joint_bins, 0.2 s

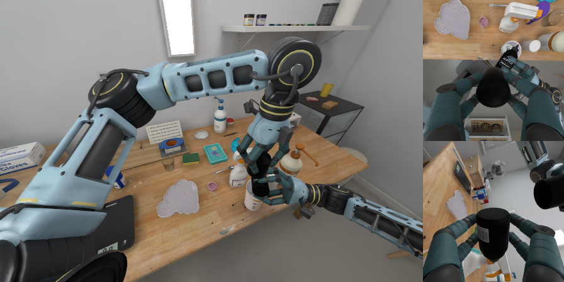R joints 78 46 -105 91 8 55 74, 442 -8 216, -17 98 0, 23 4 97, 46, tips 18 -31 131, 19 31 131, -19 31 131, -19 -31 131. L joints 113 20 -84 94 -68 102 33, 408 17 353, 1 0 -100, 71 -71 0, 32, tips 19 24 130, 19 -24 131, -19 -25 130, -19 25 131. Torso joints 658. Base. Head 23 39. Camera 133 33 619, 71 30 -63, 39 -92 0

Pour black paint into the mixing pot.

118 131 141 134 117 123 82 70 128 128 128 128 128 128 128 128 128 128 128 128 128 128 128 128 128 128 128 38 127 128 128 128 128 129 128 128 129 128 128 129 128 128 128 128 128 128
